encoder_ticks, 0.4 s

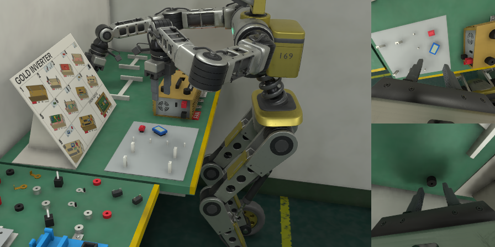R joints 82 13 -88 42 84 -61 1, 672 -106 40, 34 19 -92, -48 88 0, 47. L joints 101 62 -90 127 100 -95 -147, 342 225 153, 0 0 -100, -53 -85 0, 50. Torso joints 354. Base. Camera 226 1440 710, 2 -88 -48, -100 -4 3
2977,2193,1052,2525,3004,1349,2056,47,3199,2759,1025,3492,3189,972,374,50,354,0,0,2048

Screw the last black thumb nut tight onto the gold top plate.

2977,2193,1052,2526,3004,1350,2057,47,3173,2802,1014,3464,3153,979,373,50,354,0,0,2048
